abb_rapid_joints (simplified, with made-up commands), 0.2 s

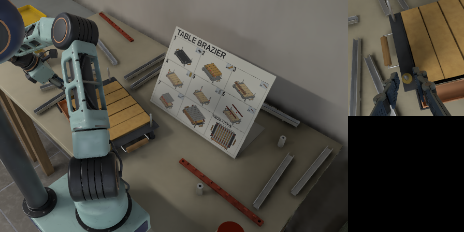R joints -51 53 47 85 -69 77 129, 263 530 106, 49 -10 -86, -19 -98 0, 31. Torso joints 416. Base. Camera -160 -428 963, 51 47 -72, 68 -73 1
MoveAbsJ [-51.1,52.9,46.7,85.5,-68.7,77.4,128.8], v10, fine, tool0;
g_MoveTo 31.3;
Set_torso [415.5];
Set_base [0.0,0.0,0.0];

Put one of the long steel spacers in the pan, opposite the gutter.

MoveAbsJ [-50.3,50.7,47.3,85.7,-67.2,78.3,127.3], v150, fine, tool0;
Set_base [0.0,0.1,0.0];
